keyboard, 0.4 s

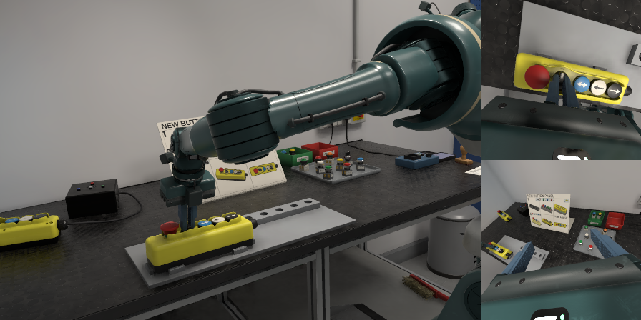R 454 24 1269, -78 44 44, 50 1 87, 110. L -145 358 878, -14 96 26, 88 0 47, 8. Base. Camera 459, -2 24 97, 100 7 0

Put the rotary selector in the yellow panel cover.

L> d1 f7 q2 x8
